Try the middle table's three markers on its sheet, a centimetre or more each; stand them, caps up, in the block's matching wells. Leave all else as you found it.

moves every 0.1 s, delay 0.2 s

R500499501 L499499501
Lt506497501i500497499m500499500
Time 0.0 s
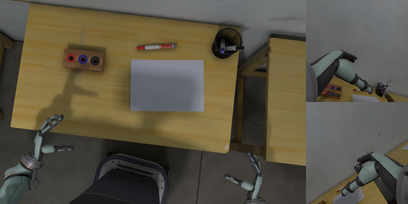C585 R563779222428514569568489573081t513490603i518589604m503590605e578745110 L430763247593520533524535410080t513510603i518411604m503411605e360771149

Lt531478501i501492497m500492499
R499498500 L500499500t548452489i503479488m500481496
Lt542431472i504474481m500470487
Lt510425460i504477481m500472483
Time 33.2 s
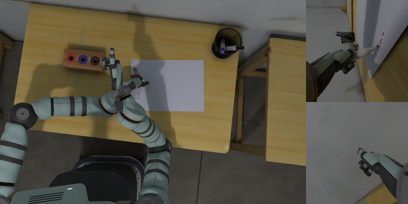C585 R452758303413482545545504589000t545584566i519540548m504539546e502829232 L477837308495569572404515478000t554420567i518465549m504462547e389783261

hold
hold
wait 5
L499489499499499498500
L498478500497498496500e496487503
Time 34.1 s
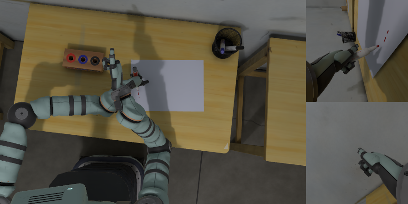C585 R452758303413482545545504589000t545584566i519540548m504539546e502829232 L477836308495569573404516478000t554420567i518465549m504462547e389783261

L495466502494495492500e491481504
L491458504490491486500e485483504
L488461505484486479500e480492503
L486468505480482473500m501498497e477503501
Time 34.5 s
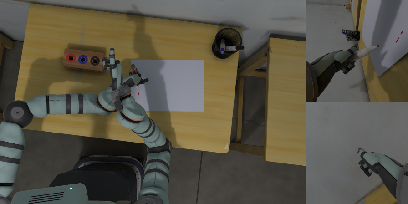C585 R452758303413482545545504589000t545584566i519540548m504539546e502829233 L477828309497572569406521474000t554420567i518465549m504462547e386778262

L485475505478481470500e477512500
L484480504478481470500m500497497e478516498
L484484503478481470500e480519497
L486484502479482469500i501496497m500495497e481521495
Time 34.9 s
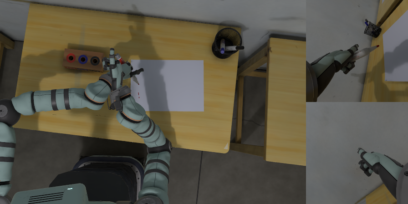C585 R452758303413482545545504589000t545584566i519540548m504539546e502829233 L472814310513588546428541443000t554420567i519465549m504462547e376778263

L487485501480484467500e481526493
L488486500482487465500e481532490
L491489497484490463500e483540486
L494490495486492461500e489547482
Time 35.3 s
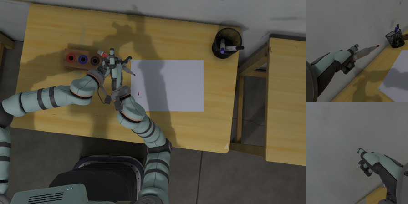C585 R452758303413482545545504589000t545584566i519540548m504539546e502829232 L467808311546585524468541415000t554420567i519465549m504462547e367787261

L495490494488493460500
L497490493488493460500
L500489491488493460500
L505487489488493460500e533555461
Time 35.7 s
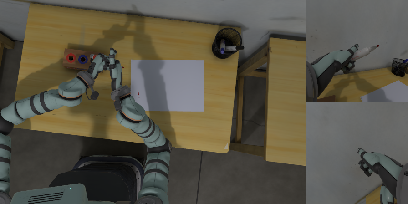C585 R452758303413482545545504589000t545584566i519540548m504539546e502829232 L464802310584552516501528404000t554420567i519465549m504462547e362806253

L514483485489493464500e547545460
L521479483491494470500e556533462
L518478487495496480500e544516476
L511480492498498490500
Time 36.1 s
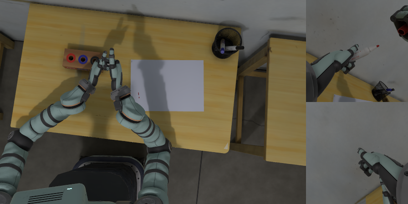C585 R452758303413482545545504589000t545584566i519540548m504539546e502829232 L467795306598501521521502402000t554420567i519465549m504462547e374829237

L505484496m500496497
L502486497i500497497m500497497
L502485497
L503483497
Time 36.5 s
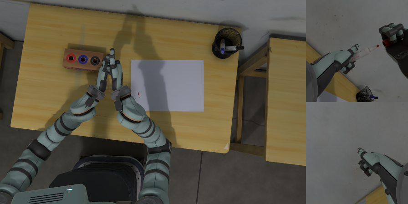C585 R452758303413482545545504589000t545584566i519540548m504539546e502829232 L472787302595484525524492403000t554420567i519465549m504462547e387832231

L503484498
R499499499 L503485498
R499501499 L502488498i501498498m500498498
R499503499 L500492498m500498497
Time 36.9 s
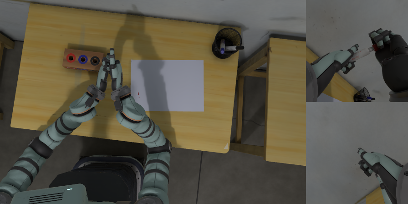C585 R452758303413482545545504589000t545584566i519540548m504539546e502829232 L473781302595484525524493403000t554420567i519465549m504462547e390830233

R498505499 L500491498
R498506500 L501490498i500497497m501497497e500495506
Le500494507
R499506500 L501491498
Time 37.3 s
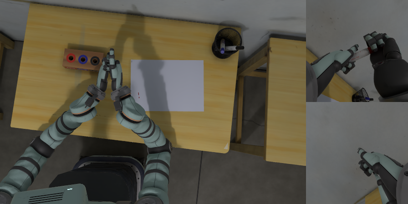C585 R452758303413483545545503589000t545584566i519540548m504539546e502829232 L474778302595483525524492403000t554420567i519465550m504462547e391829234

Li501496497m500495497
Rt501500500
Rt503499500
Rt505498501
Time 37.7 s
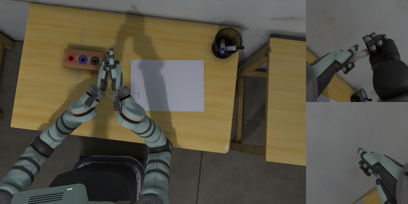C585 R452759303412485546546503589000t546584566i519540548m504538546e503829233 L474778302595482525524492403000t554420567i519465549m504462547e391829234

R499504500t506497501 Li501497494m501497495
R500501500t505498501 L500495498i500499504m501501504
R500498500 L500498498i500492524m501496526
R500497499t499501500 L499500499i501471538m500474544
R500497498t496502499 L499502500i500467532m500463540
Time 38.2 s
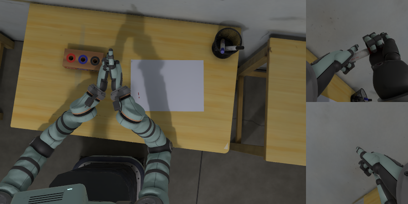C585 R452758303412485546546503589000t552581567i519540548m504538546e503829233 L474777302595481525524492403000t554420567i519465550m504463547e391829234

hold
R500497499t497501499 Li501487503m500484505
Rt497501499 Li501496500
Rt497501499 L498499498
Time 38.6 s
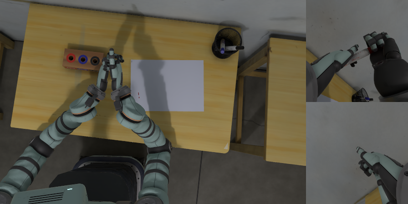C585 R452758303413482545545504589000t550582566i519540548m504539546e502829232 L474778302595484525524493403000t554420567i519436588m504433593e390829234

Rt497501500 L491500497t501500500m500501500
R498499499t498501500 L481502495e482505499
R491503504498499500500 L469504492500499500500e464504502
R483509510496497501500 L458505490500499502500e454504501
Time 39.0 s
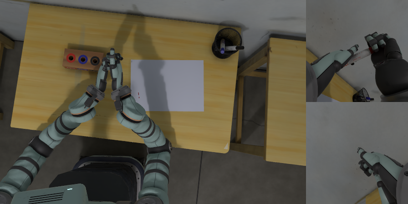C585 R453758303413482545545504589000t547583565i519540548m504539546e502829232 L472779301595484525524493403000t554420567i520432588m504429593e389830234

R473515517494495501500e498495506 L449507491500499505500t499500500e454507494
R466522523492493501500e501491510 L443508492499497508500e451505490
R461527528490492502500e493489512 L441508493499496511500e446498490
R456529530489491502500e491485515 L441508493499496512500e442493489
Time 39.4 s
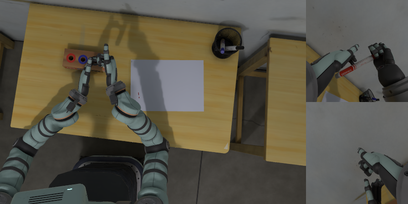C585 R443764309410484541540511591000t546584565i519540548m504539546e500827235 L452782298596489528527494404000t554420567i520432588m504429594e366833231

R454530531488491501500e492480519 L441509493499496512500e440488486
R456530531488492501500e488478520 L441509493499496512500e440484482
R460530528489492501500e491475520 L440508493499496512500e442480477
R466531524491493501500e491477517 L440508493499496512500e444475472
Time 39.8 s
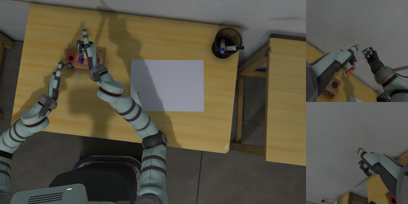C585 R427775321406487533529525592000t546584565i519540548m504539546e497822240 L429787296594505533533497406000t554420567i520432588m504430594e347830227

R477530518493496501500e490485510 L441508494499495512500e447471467
R485529511495497501500 L442508494500495512500e452468464
R491525505 L448507494500496511500
R495521503499499500500 L455506494499497510500
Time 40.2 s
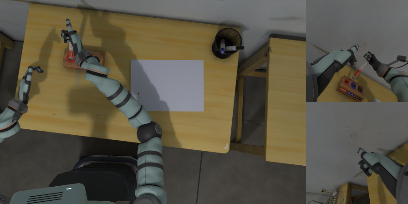C585 R412790332404489525519539590000t546584565i519540548m504539546e492814246 L402792294590522539540502408000t554420567i520432588m504430594e322820215

R499511501 L465504496499497508500
L476503497500498505500
L489501498500499503500
R501498499
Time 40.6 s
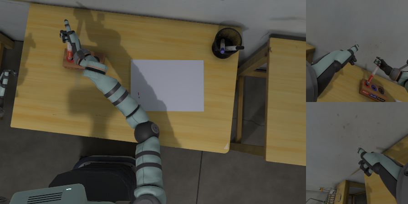C585 R408799334403488523517541590000t546584565i519540548m504539546e491814246 L382796292583535543543507410000t554420567i520432588m504430594e308807201

hold
L501498499
hold
hold
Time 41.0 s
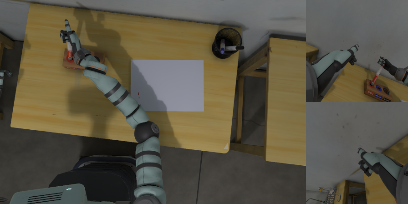C585 R408799334403489523517541590000t546584565i519540548m504539546e491814246 L378796292582537544544508411000t554420567i520432588m504430594e306805198

R502498498
R503498498 L502498499
hold
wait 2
R501500500499500500500
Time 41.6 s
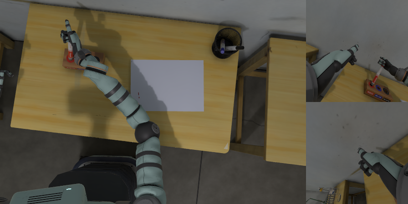C585 R409799334403489523517541590000t546584565i519540548m504539546e491814246 L379796292582537544544508411000t554420567i520432588m504430594e307805198

R502503501498501501500
R503503502 L501499499
R503502503
R502500501502500499500
R500498497505501497500
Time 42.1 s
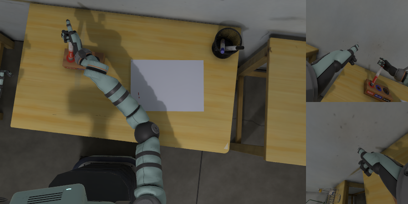C585 R409801335404488524517543589000t546584565i519540548m504539546e491814246 L379796292582537544544508411000t554420567i520432588m504430594e307805198

R496498490510501494500
R491498483513501491500
R488500478515501491500
R487502476516501491500
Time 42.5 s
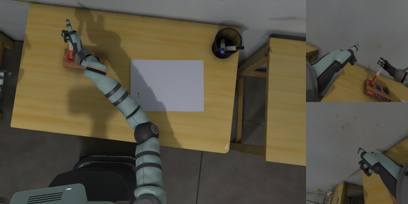C585 R409801334403491524520534592000t546584565i519540548m504538546e490815245 L379796292582537544544508411000t554420567i520432588m504430594e307805198

R488506477515501492500
R490510481512500493500
R494511488507500496500
R499511495503500499500
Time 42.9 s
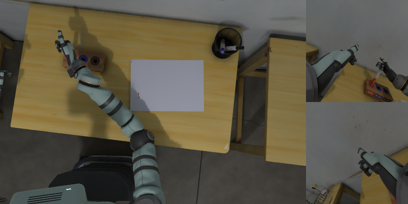C585 R403803325403499525525510596000t546584565i519540548m504539546e486824238 L379796292582537544544508411000t554420567i520432588m504430594e307805198

R501509498
R501506499
R501503499
R501501499
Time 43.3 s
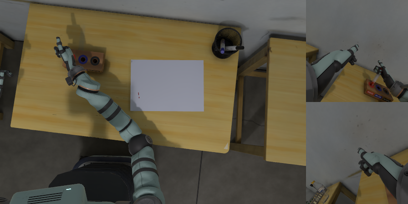C585 R401809322403501525525503597000t546584565i519540548m504539546e485827235 L379796292582537544544508411000t554420567i520432588m504430594e307805199

hold
hold
hold
Rt501500500i500502497m500503496
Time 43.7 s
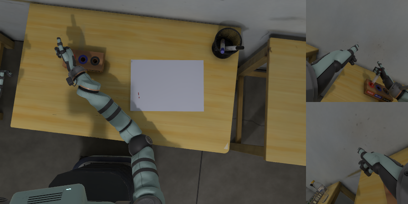C585 R401810322403501525525503597000t546584565i519540548m504539546e485827234 L379796292582537544544508411000t554420567i520432588m504430594e307805199

Rt504498501i500500507m500500509
Rt505498501i500506522m500506525
Rt507497501i500510525m500512531
Ri498510518m500511521
Rm500507510
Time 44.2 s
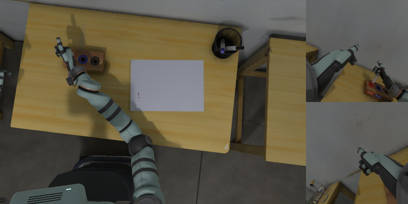C585 R401810322403501525525503597000t549583566i520540562m504539561e485827234 L379796292582537544544508411000t554420567i520432588m504430594e307805199

Ri500503503m500504504
hold
R502495498
R504488497
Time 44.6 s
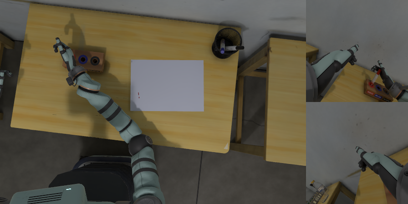C585 R401810322403501525525503597000t553581567i518549574m504549577e485827234 L379796292582537544544508411000t554420567i520432588m504430594e307805199

R506478497e507493507
R506467497e508489511
R513464497
R525468497
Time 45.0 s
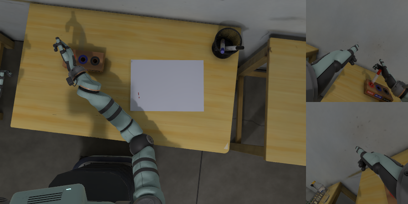C585 R403805322403501525525503597000t553581567i519549574m504550578e486826236 L379796292582537544544508411000t554420567i520432588m504430594e307805198

R529475498
R525482498
R517489498
hold
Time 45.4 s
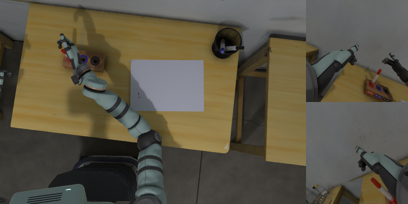C585 R413792321403501525525503597000t553581567i519549574m504550578e496823239 L379796292582537544544508411000t554420567i520432588m504430594e307805198

hold
hold
hold
hold
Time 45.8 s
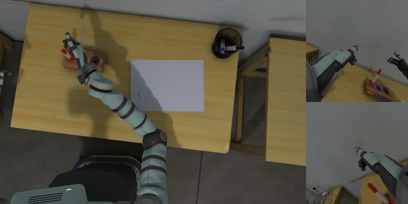C585 R415790321403501525525503597000t553581567i519549574m504550578e498822239 L379796292582537544544508411000t554420567i520432588m504430594e307805198

hold
R502499499
hold
R501498499
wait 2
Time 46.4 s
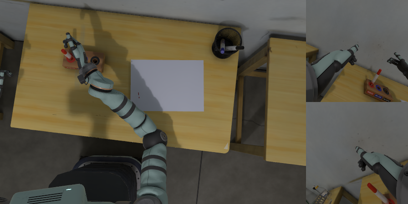C585 R416790321403501525525503597000t553581567i519549574m504550578e498822239 L379796292582537544544508411000t554420567i520432588m504430594e307805198

hold
Rt507492505i500501508m500501502
Rt510468521i500510524m500507513
Rt496442534i501528530m500521523
Rt464425532i501534520m501531522
Rt454440519i501528505m501529513
Rt464460504m501518504
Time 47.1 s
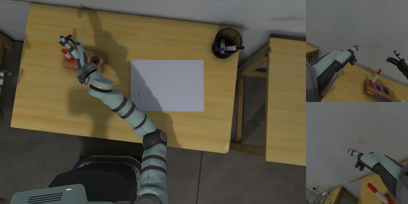C585 R415790321403501525525503597000t563553586i519561600m504558592e498822239 L379796292582537544544508411000t554420567i520432588m504430594e307805198

Rm501510501
Rt491492497
Rt494497499
R503498499500500499500t496503501i500498501m500497500
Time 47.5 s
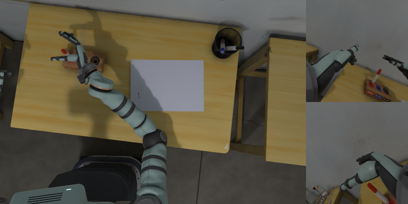C585 R415790321403501525525503597081t519492604i520587605m505587605e498822239 L379796292582537544544508411000t554420567i520432588m504430594e307805198

R511499498500501496500t498509501i500492500m500491500
R521499498501501493500t500515501i500489500m500489500
R536500498501502489500t500512500i501490500m500489500
R549500497501503485500t500510500i501490500m500488500e547484501
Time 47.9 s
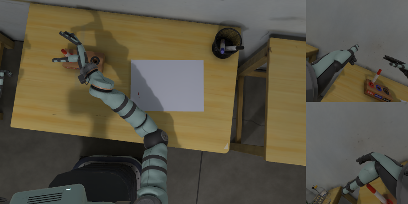C585 R417790321403504526526502597079t513493604i519584606m506586605e500822240 L379796292582537544544508411000t554420567i520432588m504430594e307805198

R558500497502504481500t500511500i500488500m500488500e555478499
R562500497502504478500t500512500i500489500m500488500
R564500497502504478500t500506499i500499499m500497499
R565501497502504478500t502524494i499490498m499489497
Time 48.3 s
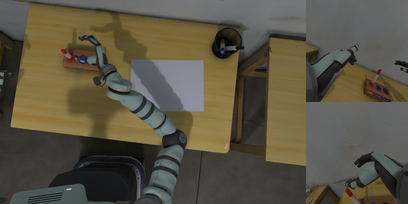C585 R437792320408524530530494595049t513508605i520569606m506571606e519816239 L379796292582537544544508411000t554420567i520432588m504430594e307805198

R564501496501504478500t500502500i500497500m500496500
R564501496501504477500t501512497i499491499m500492498
R563501496502504477500t499491502i500501501m500502501e537466478
R563501496502504478500m500502501
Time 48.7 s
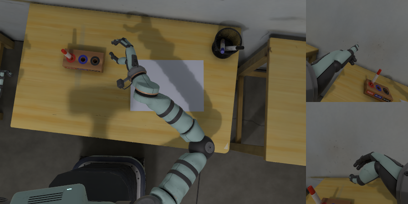C585 R466794319423552537532481593022t514526602i520560605m505560604e541804232 L379796292582537544544508411000t554420567i520432588m504430594e307805198

R563501496502504478500
R563501496502505478500
R562502495502505477500
R562502494501504477500
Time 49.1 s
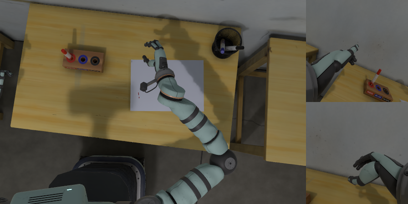C585 R494796318447573543529468590030t513518604i520561605m505561605e556790221 L379796292582537544544508411000t554420567i520432588m504430594e307805198

R562501494501505478500
R562501494502505478500
R561502494502505477500
R561502494502505477500
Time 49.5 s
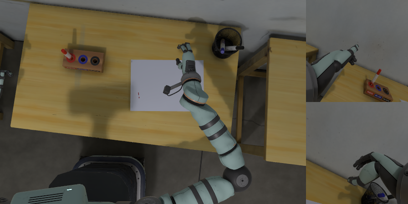C585 R526798315482586548521456587032t512517604i520561606m505561605e565777207 L379796292582537544544508411000t554420567i520432588m504430594e307805198

R555504496502504480500e504488486
R546507499501503483500e502496493
R530511503501502489500e500507501
R513515507
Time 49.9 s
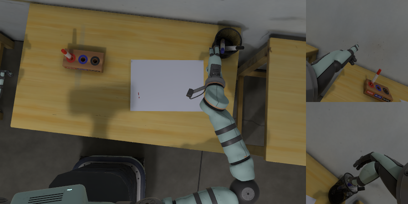C585 R550800314509586550512449585032t512517604i520561606m505561605e567772201 L379796292582537544544508411000t554420567i520432588m504430594e307805198

R504508505
R500502501500501500500
hold
hold
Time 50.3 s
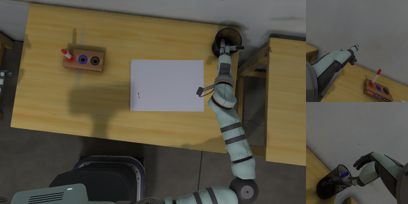C585 R559805316518584550508448585032t512517604i520561606m505561605e566775202 L379796292582537544544508411000t554420567i520432588m504430594e307805199

hold
hold
hold
R498498499
hold
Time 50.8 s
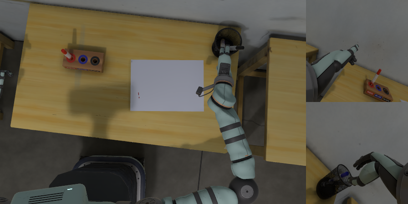C585 R559805316519584550509448585032t512517604i520561606m505561605e566775202 L379796292582537544544508411000t554420567i520432588m504430594e307805199

hold
hold
R499504502500499499500
R499509506499499498500
R500512508
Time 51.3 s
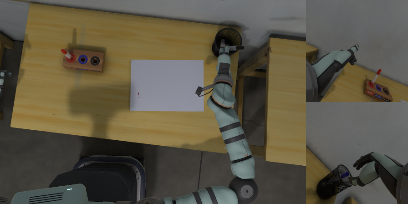C585 R559805316519584550509448585032t512517604i520561606m505561605e566775202 L379796292582537544544508411000t554420567i520432588m504430594e307805199

R500513508
R502512507
R502510506
R501505503
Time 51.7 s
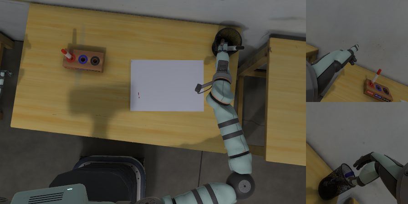C585 R559811320520585549507448585032t512517604i520561606m505561605e565780205 L379796292582537544544508411000t554420567i520432588m504430594e307805199

hold
hold
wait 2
Rt500506500i500494500m500495500
hold
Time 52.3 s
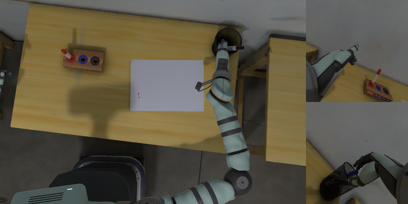C585 R559814322520585550507448585032t512517604i520561606m505561605e564783207 L379796292582537544544508411000t554420567i520432588m504430594e307805199

Ri500494500m500495500
Rt500504500i500494500m500495500
Rt500504500i500494500m500495500
Rt500504500i500494500m500495500
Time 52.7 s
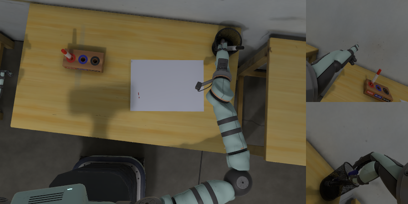C585 R559814322520585550507448585021t513522604i520555606m505556605e564783207 L379796292582537544544508411000t554420567i520432588m504430594e307805199

Rt500504500i500494500m500495500
Rt500504500i500494500m500495500
Rt500505500i500493500m500495500
Rt500503499i500497499m500498499
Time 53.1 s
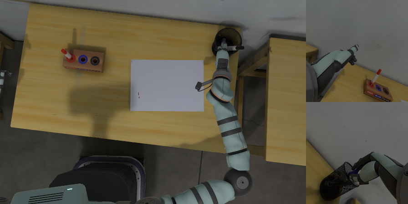C585 R559814322520585550507448585010t513527605i520548606m505550606e564783207 L379796292582537544544508411000t554420567i520432588m504430594e307805199

Rt501510496i499496497m500496497
Rt502517493i498494496m499493495
R499494497t501512496i499496498m500494497
R498484494m500493497
